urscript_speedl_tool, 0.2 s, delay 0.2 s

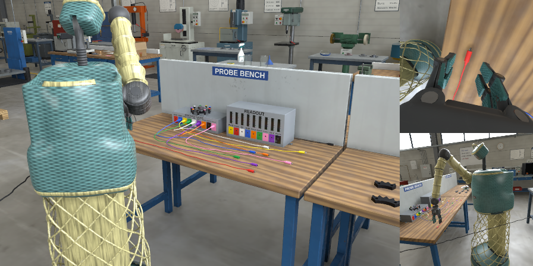R -485 706 2212, -7 100 5, 59 0 81, 56. Base. Camera 774, -1 32 95, 100 2 0

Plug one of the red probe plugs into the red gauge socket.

speedl(in_tool([-0.037, -0.003, 0.103, -0.01, 0.06, 0.09]), a=5)
rq_move(201)
set_base([0.000, 0.000, 0.00])
